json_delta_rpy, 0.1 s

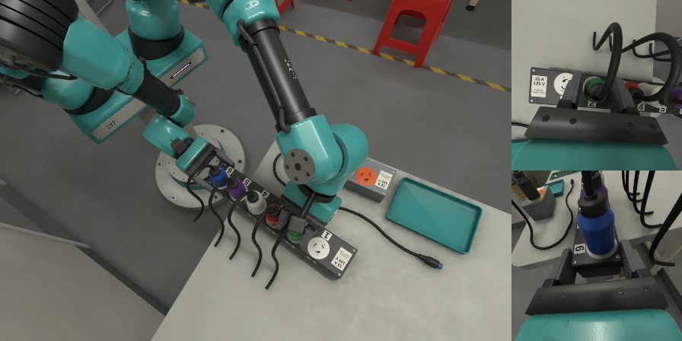R 570 -39 45, 96 15 -25, 16 -99 0, 70. L 807 -13 107, 8 -63 -78, -99 -13 0, 46. Camera 904 -97 671, -40 19 -90, 68 72 -15

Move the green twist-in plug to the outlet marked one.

{"right": {"grip": 0.60}, "left": {"position": {"x": 0.0, "y": -0.6, "z": -0.3}}}
